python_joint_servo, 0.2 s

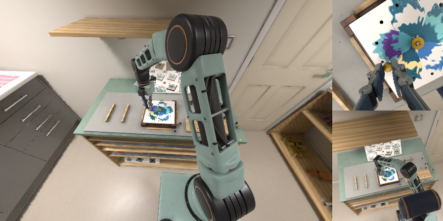R joints -24 35 13 90 -9 57 54, 481 287 959, -1 -1 -100, -26 -97 2, 16. Torso joints 358. Base. Camera -2 141 1491, 65 4 -76, 6 -100 0
arm.servo_j([-0.411, 0.610, 0.222, 1.577, -0.160, 0.988, 0.948])
arm.gripper.move(0.016)
torso.move(0.358)
base.move(0.000, 0.000, 0.000)

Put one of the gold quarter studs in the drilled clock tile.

arm.servo_j([-0.418, 0.633, 0.227, 1.551, -0.165, 0.980, 0.933])
arm.gripper.move(0.009)
